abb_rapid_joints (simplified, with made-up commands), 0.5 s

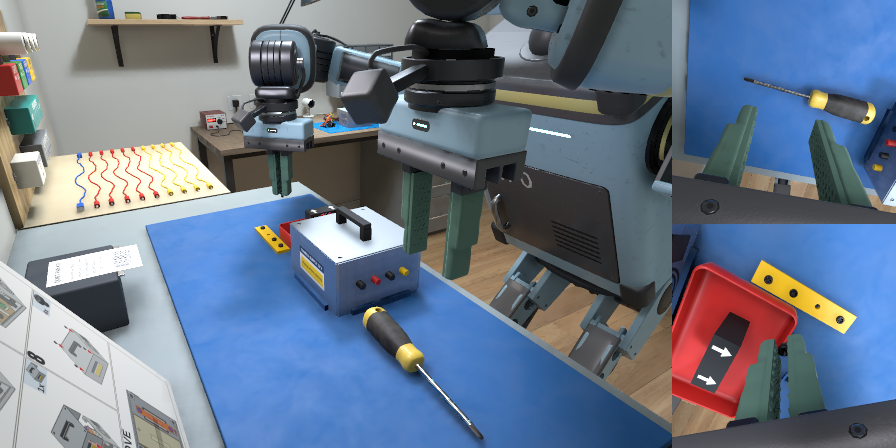R joints 140 46 -101 105 -76 89 15, 502 -224 116, 1 0 -100, 68 -73 0, 8. L joints 142 38 -92 88 -74 101 -129, 544 221 199, 0 0 -100, 0 -100 0, 40. Torso joints 357. Base. Camera 773 461 365, -44 -80 -40, -87 49 -1
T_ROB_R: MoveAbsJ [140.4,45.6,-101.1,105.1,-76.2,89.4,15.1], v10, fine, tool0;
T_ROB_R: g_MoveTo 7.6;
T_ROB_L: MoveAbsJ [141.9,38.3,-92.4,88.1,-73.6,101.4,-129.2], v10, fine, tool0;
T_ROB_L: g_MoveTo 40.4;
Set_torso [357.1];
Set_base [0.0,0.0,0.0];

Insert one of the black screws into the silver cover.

T_ROB_R: MoveAbsJ [140.9,42.5,-96.3,109.1,-73.6,92.3,-31.8], v150, fine, tool0;
T_ROB_R: g_MoveTo 0.0;
T_ROB_L: MoveAbsJ [142.1,38.3,-92.3,88.0,-73.5,101.6,-129.2], v10, fine, tool0;
Set_torso [355.7];
Set_base [0.0,-0.1,0.0];
